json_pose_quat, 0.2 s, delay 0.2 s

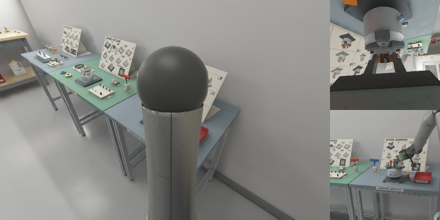R 432 -392 147, 73 -41 -54, 49 87 0, 37. Camera -11 84 607, 51 -60 -61, -76 -65 0
{"arm": {"position": [0.432, -0.392, 0.147], "rotation": [0.464, 0.220, 0.849, -0.123], "gripper": 0.037}}

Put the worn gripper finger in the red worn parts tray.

{"arm": {"position": [0.433, -0.392, 0.146], "rotation": [0.468, 0.220, 0.847, -0.122], "gripper": 0.000}}
